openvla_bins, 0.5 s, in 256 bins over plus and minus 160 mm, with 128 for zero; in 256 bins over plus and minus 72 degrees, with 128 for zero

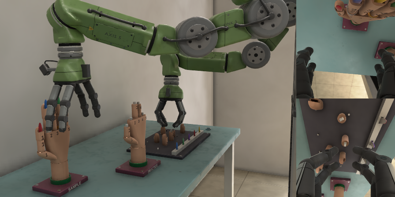R 85 97 1242, -3 100 -3, 95 2 -31, 28, tips 18 -22 147, 18 22 146, -18 22 146, -18 -22 146. L -181 50 800, 3 99 16, 39 -16 91, 126, tips 18 74 147, 18 -74 147, -18 -74 147, -18 74 147. Base. Camera 1185, -3 -99 -16

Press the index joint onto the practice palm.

127 136 129 128 128 128 56 128 128 128 128 128 128 128 128 128 128 128 128 128 128 128 128 128 128 255 128 128 128 128 128 128 128 128 128 128 128 128 128 128 128
